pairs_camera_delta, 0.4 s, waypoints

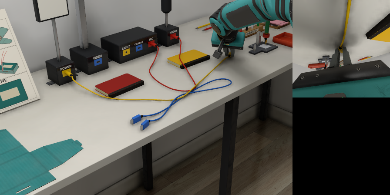R 314 -169 1491, 25 38 89, -94 -14 32, 11. Camera 600, -3 -88 -48

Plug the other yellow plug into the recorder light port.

position x=-38 y=-47 z=-44 rotation rx=+0.0 ry=-5.7 rz=-3.3 grip=-11
